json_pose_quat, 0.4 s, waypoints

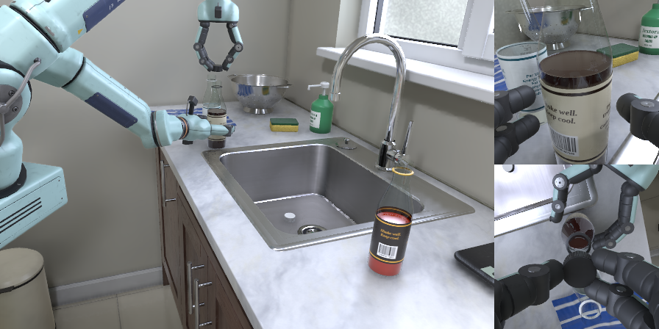R 706 -389 1151, 0 0 -100, -26 97 0, 20, tips 0 -22 176, 15 22 178, -15 18 178. L 689 -388 967, 95 -22 -23, -22 -98 0, 74, tips 0 49 177, 15 -48 178, -15 -48 178. Camera -421 -767 1335, 90 22 -39, 25 -97 3
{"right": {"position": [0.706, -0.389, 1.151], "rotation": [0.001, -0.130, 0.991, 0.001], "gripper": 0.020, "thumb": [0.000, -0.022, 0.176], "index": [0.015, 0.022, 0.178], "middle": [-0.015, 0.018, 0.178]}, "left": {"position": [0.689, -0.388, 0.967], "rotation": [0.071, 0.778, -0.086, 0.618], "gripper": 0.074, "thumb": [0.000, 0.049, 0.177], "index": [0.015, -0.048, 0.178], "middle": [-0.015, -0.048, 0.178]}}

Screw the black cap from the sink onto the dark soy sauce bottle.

{"right": {"position": [0.697, -0.393, 1.126], "rotation": [0.002, -0.131, 0.991, 0.002], "gripper": 0.006, "thumb": [0.000, -0.004, 0.168], "index": [0.015, 0.005, 0.172], "middle": [-0.015, 0.005, 0.173]}, "left": {"position": [0.688, -0.389, 0.967], "rotation": [0.072, 0.779, -0.088, 0.616], "gripper": 0.075}}
